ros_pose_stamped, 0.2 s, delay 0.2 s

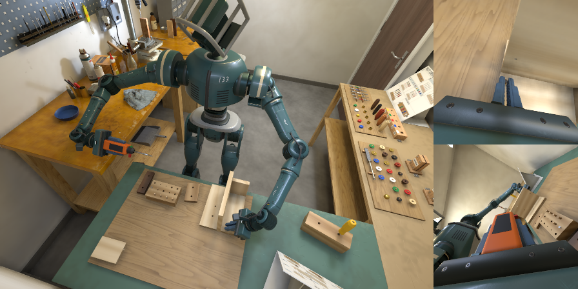R 419 -301 270, 1 100 -1, 64 -1 -77, 42. L 537 218 56, 0 -62 -78, -100 -1 0, 6. Base. Camera 907 216 978, -66 -14 -74, -26 96 5
right_pose: {position: {x: 0.4190, y: -0.3013, z: 0.2695}, orientation: {x: -0.668, y: -0.238, z: -0.242, w: 0.662}}
right_gripper: {position: 0.0418}
left_pose: {position: {x: 0.5373, y: 0.2179, z: 0.0556}, orientation: {x: 0.670, y: -0.665, z: 0.234, w: 0.234}}
left_gripper: {position: 0.0062}
base: {forward: 0.0000, left: 0.0000, turn_left: 0.000}

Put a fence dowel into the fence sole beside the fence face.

right_pose: {position: {x: 0.4189, y: -0.3012, z: 0.2702}, orientation: {x: -0.668, y: -0.238, z: -0.243, w: 0.662}}
right_gripper: {position: 0.0318}
left_pose: {position: {x: 0.5376, y: 0.2179, z: 0.0463}, orientation: {x: 0.670, y: -0.665, z: 0.234, w: 0.233}}
left_gripper: {position: 0.0000}
base: {forward: 0.0001, left: 0.0002, turn_left: 0.000}
